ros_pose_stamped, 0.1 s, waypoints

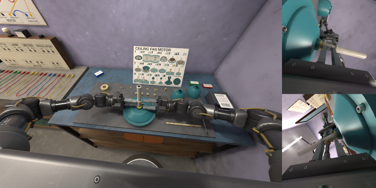R 438 14 126, -1 100 0, -28 0 -96, 36. L 443 75 125, 1 -100 0, 4 0 100, 18. Base. Head 6 50. Camera 127 8 588, 64 6 -77, 10 -100 0
right_pose: {position: {x: 0.4381, y: 0.0141, z: 0.1262}, orientation: {x: -0.700, y: 0.098, z: 0.102, w: 0.700}}
right_gripper: {position: 0.0361}
left_pose: {position: {x: 0.4430, y: 0.0747, z: 0.1246}, orientation: {x: 0.706, y: 0.016, z: -0.013, w: 0.708}}
left_gripper: {position: 0.0176}
base: {forward: 0.0000, left: 0.0000, turn_left: 0.000}
head: {pan: 0.099, tilt: 0.872}

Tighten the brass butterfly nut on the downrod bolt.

right_pose: {position: {x: 0.4379, y: 0.0142, z: 0.1249}, orientation: {x: -0.702, y: -0.070, z: -0.067, w: 0.706}}
left_pose: {position: {x: 0.4428, y: 0.0738, z: 0.1249}, orientation: {x: 0.647, y: 0.290, z: -0.284, w: 0.646}}
head: {pan: 0.088, tilt: 0.871}
